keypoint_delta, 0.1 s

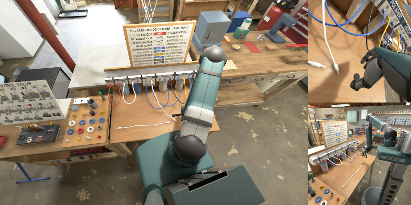R 228 885 419, 5 99 -14, 21 12 97, 26, tips 16 19 107, 16 75 107, 6 44 74. Base. Head -18 58. Camera 980, 0 85 53, 100 0 0

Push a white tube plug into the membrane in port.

R496516492491504520493499508t500506498i501495498m500500500 B500500500 E500500
